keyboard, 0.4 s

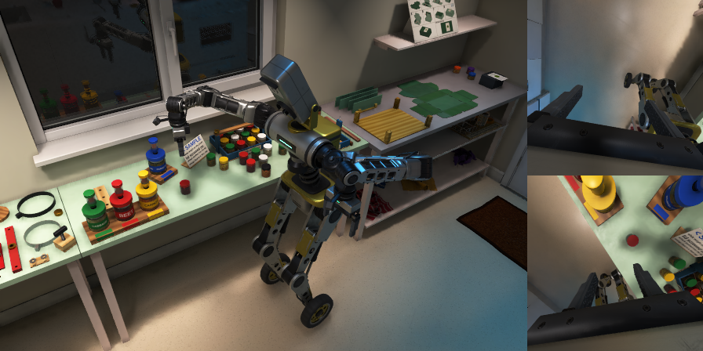R -337 999 1448, 0 100 0, -24 0 97, 63. L 265 972 986, 0 100 0, -61 0 79, 110. Base. Camera 1307, 1 62 79, 100 -1 0

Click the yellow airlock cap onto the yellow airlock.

esc
